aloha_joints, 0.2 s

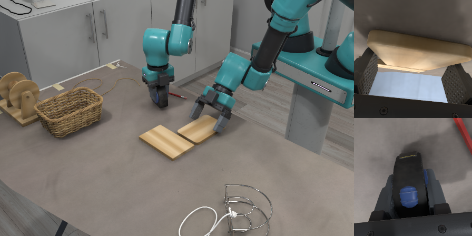R joints -9 54 99 -34 37 -44, 663 -151 43, -1 0 -100, -99 12 1, 32. L joints -9 56 124 -141 48 153, 619 53 25, 64 11 -76, -17 99 0, 89. Camera 1272 836 709, -48 -69 -55, -82 57 0
[-0.165, 0.985, 2.167, -2.467, 0.840, 2.674, 0.95, -0.160, 0.935, 1.725, -0.602, 0.638, -0.776, 0.34]

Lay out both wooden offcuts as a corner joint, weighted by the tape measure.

[-0.165, 0.985, 2.167, -2.468, 0.840, 2.675, 0.81, -0.172, 0.906, 1.723, -0.574, 0.666, -0.797, 0.21]
